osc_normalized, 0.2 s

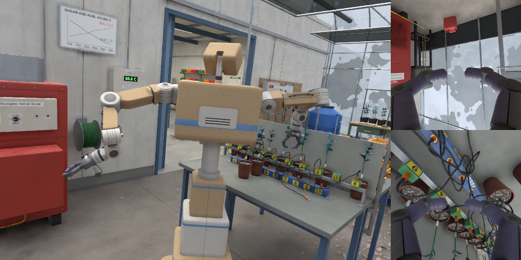R 273 -564 240, 22 2 -98, -3 100 1, 24, tips 0 -21 130, 0 20 130. L -276 680 170, -18 84 -51, -98 -21 0, 25, tips 0 21 130, 0 -20 131. Base. Camera -1376 177 625, 98 -6 -18, -4 -100 9

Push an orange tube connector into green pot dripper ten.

[-0.312, -0.025, -0.093, -0.022, 0.185, 0.221, 0.62, 0.000, 0.000, 0.000, 0.000, 0.000, 0.000, 0.000, 0.000, 0.000, 0.000, 0.000, 0.000, 0.61, 0.000, 0.000, 0.000, 0.000, 0.000, 0.000, 0.000, 0.000, 0.000]
